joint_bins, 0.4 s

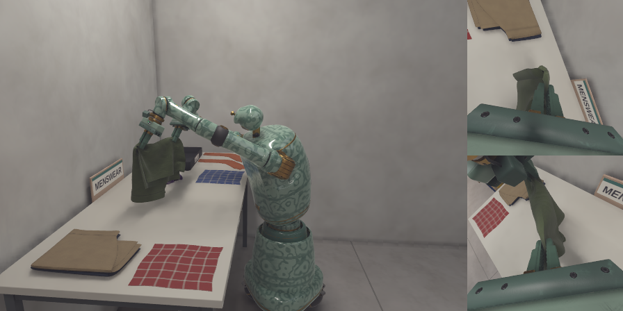R joints 134 31 -70 99 -120 101 13, 590 -54 1087, 51 39 -77, 52 -85 -9, 7. L joints 139 -9 -82 26 112 -112 -75, 748 44 1091, 54 9 -84, 50 -83 24, 6. Torso joints 118. Base. Camera 825 1601 1436, -30 -92 -25, -95 31 0

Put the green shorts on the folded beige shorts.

130 97 119 106 108 124 158 16 121 146 132 136 110 160 87 13 128 128 128 128
